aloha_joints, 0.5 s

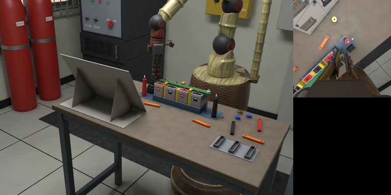R joints 35 -6 32 106 0 47 12, 413 -263 134, 0 -1 -100, -74 -68 1, 15. Torso joints 186. Base. Camera 1799 413 713, -80 -42 -42, -47 88 2
[0.614, -0.109, 0.558, 1.855, -0.003, 0.817, 0.216, 0.12, 0.186, 0.000, 0.000, 0.000]

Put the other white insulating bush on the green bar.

[0.615, -0.101, 0.562, 1.852, 0.000, 0.809, 0.213, 0.05, 0.186, 0.000, 0.000, 0.000]
